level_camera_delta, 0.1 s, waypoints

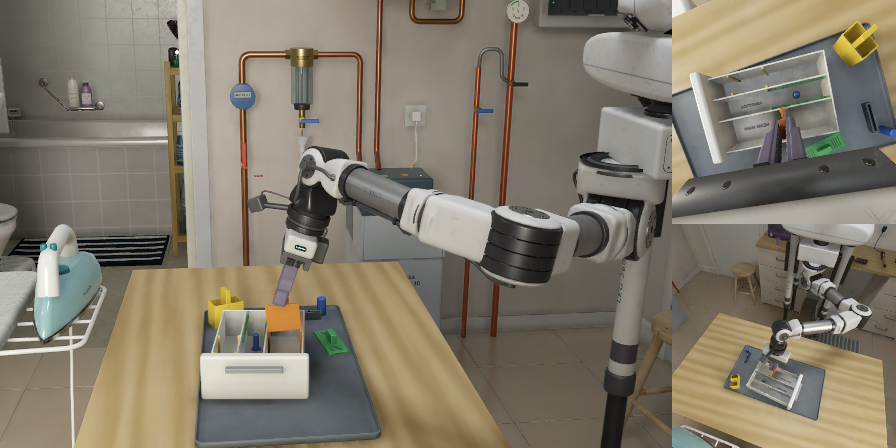R -85 488 1249, -31 95 0, -2 -1 100, 8. Camera 604, 0 28 96, 100 -1 0

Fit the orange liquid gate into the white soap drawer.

R506511500499500512497
